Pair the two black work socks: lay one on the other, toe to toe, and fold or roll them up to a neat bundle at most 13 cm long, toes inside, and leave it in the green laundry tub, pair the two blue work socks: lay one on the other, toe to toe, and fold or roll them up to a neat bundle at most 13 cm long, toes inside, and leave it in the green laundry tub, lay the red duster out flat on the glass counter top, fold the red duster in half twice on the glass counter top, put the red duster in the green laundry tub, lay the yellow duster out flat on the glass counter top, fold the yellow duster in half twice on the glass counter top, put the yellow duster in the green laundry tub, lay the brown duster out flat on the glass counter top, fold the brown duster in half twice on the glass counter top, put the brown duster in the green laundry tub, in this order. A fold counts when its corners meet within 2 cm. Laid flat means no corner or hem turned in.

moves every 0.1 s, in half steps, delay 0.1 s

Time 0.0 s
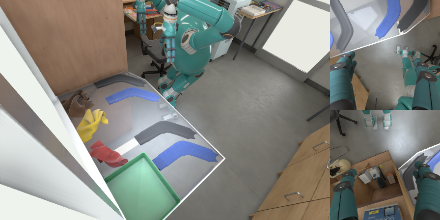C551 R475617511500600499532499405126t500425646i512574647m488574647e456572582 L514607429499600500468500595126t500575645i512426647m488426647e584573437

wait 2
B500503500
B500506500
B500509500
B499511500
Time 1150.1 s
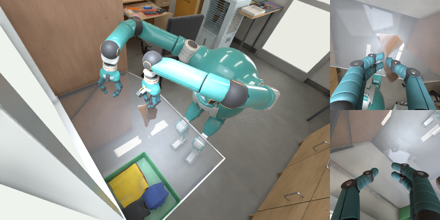C551 R447649393487599494599512492029t500476646i512522646m488522647e472599468 L498642371500600499426500567001t500510646i512491646m488492646e566586340

L498484456496532504500
L498484456494532503500
L498484456494532503500
L497484458496532504500
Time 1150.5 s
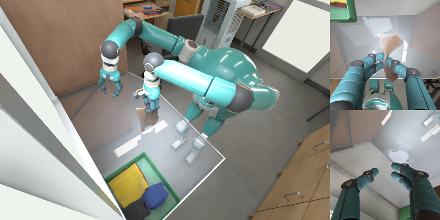C551 R447649393487599494599512492029t500476646i512522646m488522647e472599468 L498638360496600496446502584001t500510646i512491647m488492646e570585335

L498484456496532504500
L498486456494530503500
L498486456494530503500
L497488458494528503500
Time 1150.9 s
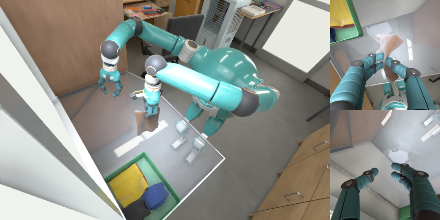C551 R447649393487599494599512492029t500476646i512522646m488522647e472599468 L498635352493600493464504593001t500509646i512491647m488492646e572585332

L497490455492526503500e511492489
L496492456490526504500
L496492456490526504500
L497496455492524503500
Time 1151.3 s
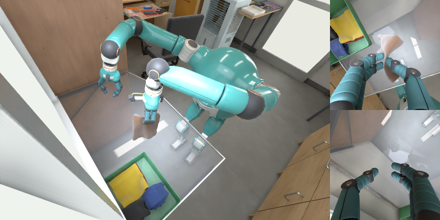C551 R447649393487599494599513492029t500476646i512522646m488522647e472599468 L497633342489599489483509598001t500509646i512491647m488492646e575584329

L496494453492524503500
L496494453490526504500
L496494456490526504500
L497494455490526504500
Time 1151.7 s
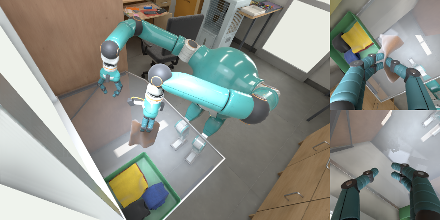C551 R447649393487599494599512492029t500476646i512522646m488522647e472599468 L496632332484598485502515599000t500509646i512491647m488492646e577585325

L496494456492524503500
L494496455492524503500
L494496455490524504500
L491498455489524503500
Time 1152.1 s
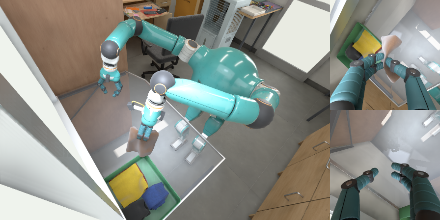C551 R447649393487599494599512492029t500476646i512522646m488522647e472599468 L495631322479596482520522596000t500509646i512491647m488492646e580586322

L487500456486522503500
L484502456486520503500
L484502456486522503500
L486502455486522503500
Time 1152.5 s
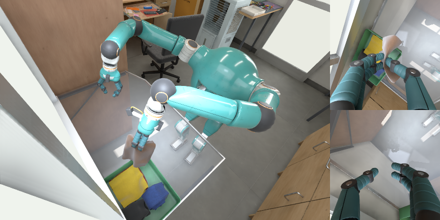C551 R447649393487599494599512492029t500476646i512522646m488522647e472599468 L492631312474594477534532588000t500509646i512491647m488492646e581588320

L484502453486522503500
L484502456486520503500
L483502458484520504500
L483504458484522504500
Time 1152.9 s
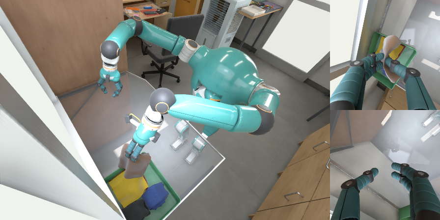C551 R447649393487599494599512492029t500476646i512522646m488522647e472599468 L489631303468590472547541578000t500509646i512491647m488492646e581590319

L483506458486522503500
L481510462489518503500
L480510463487514504500
L479514465486514503500
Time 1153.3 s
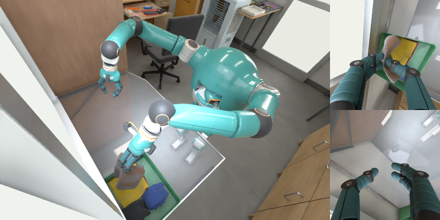C551 R447649393487599494599513492029t500476646i512522646m488522647e472599468 L485633294462587468557549566000t500509646i512491647m488492646e581593318

L479516468487514501500
L477516469489512503500
L479514470489512503500
L487510482
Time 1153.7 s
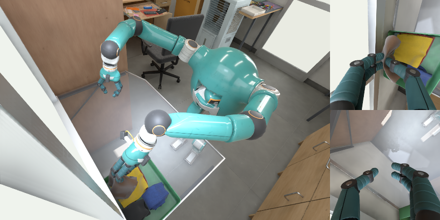C551 R447649393487599494599513492029t500476646i512522646m488522647e472599468 L480636285457583464563556554000t500508645i512491647m488492646e578597318

L496502493
L500498500499500501500
hold
hold
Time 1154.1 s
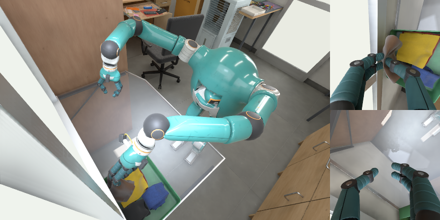C551 R447649393487599494599513492029t500476646i512522646m488522647e472599468 L479636285456582463563557553000t500508645i512491647m488492646e578598318

hold
hold
hold
hold
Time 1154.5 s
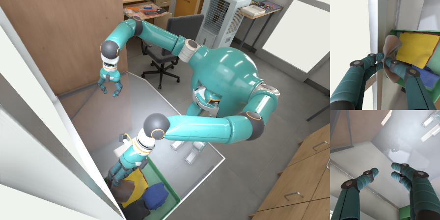C551 R447649393487599494599512492029t500476646i512522646m488522647e472599468 L479636285456582463563558553000t500508645i512491647m488492646e578598318

hold
hold
hold
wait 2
L507500493507490501500
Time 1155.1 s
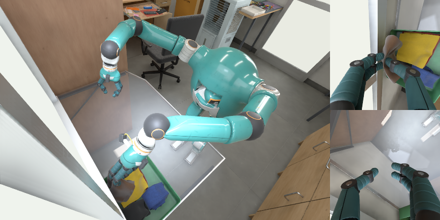C551 R447649393487599494599512492029t500476646i512522646m488522647e472599468 L479636285456582463563557553000t500508645i512491647m488492646e578598318

L516498487516480504500
L520498486518474504500
L520498489518474504500
L518498490517476506500
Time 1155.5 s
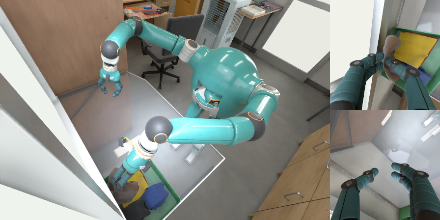C551 R447649393487599494599512492029t500476646i512522646m488522647e472599468 L483636282459585466550552569000t500508645i512491647m488492646e579597317

L520498486517476506500
L520500486518474504500
L520498486518474504500
L518498487517474506500
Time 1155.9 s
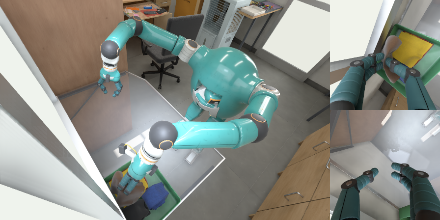C551 R447649393487599494599512492029t500476646i512522646m488522647e472599468 L487636280462587470534543583000t500508645i512491647m488492646e581597316

L518498487517474506500
L520500486518476504500
L520498486518476504500
L518498487518474504500
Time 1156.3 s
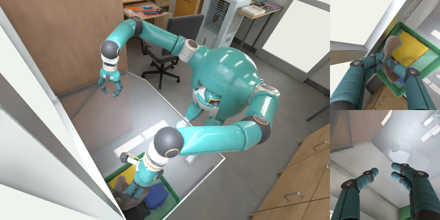C551 R447649393487599494599512492029t500476646i512522646m488522647e472599468 L491636277463590475516532593000t500508645i512491647m488492646e583598314

L518498487516474504500
L518500487516474504500
L517502486516474504500
L517502483516472504500
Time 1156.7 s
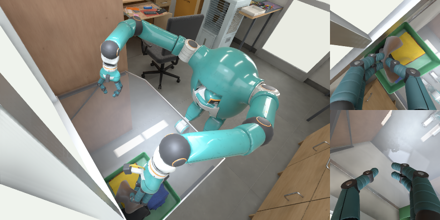C551 R447649393487599494599512492029t500476646i512522646m488522647e472599468 L495636274465591479499522597000t500508645i512491647m488492646e584598313

L517502483514472503500
L517502486516474501500
L517504486516474501500
L517504486514474503500
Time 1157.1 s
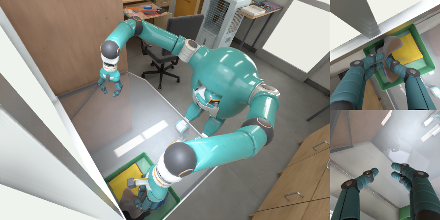C551 R447649393487599494599512492029t500476646i512522646m488522647e472599468 L499636271467593482478511597000t500508645i512491647m488492646e584598313

L516504484516472504500
L516504484516472504500
L517504486514474503500
L517502486514474503500
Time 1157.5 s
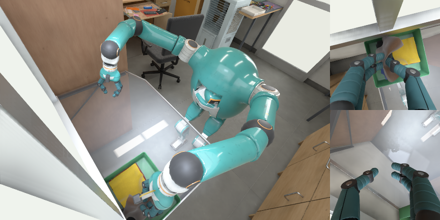C551 R447649393487599494599512492029t500476646i512522646m488522647e472599468 L502637268467593486459499591000t500508645i512491647m488492646e585599312

L516502484514474503500
L516502484514472503500
L514502486514474503500
L511502491510484501500
